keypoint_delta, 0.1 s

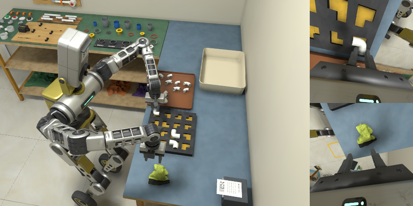R -27 1108 675, 0 100 0, 98 0 -19, 55. L -19 1239 1107, 0 100 0, -99 0 15, 21. Base. Camera 1292, -1 73 68, 100 2 0

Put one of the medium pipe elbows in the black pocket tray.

R500500500 L499512501521500497481500503 B500500500
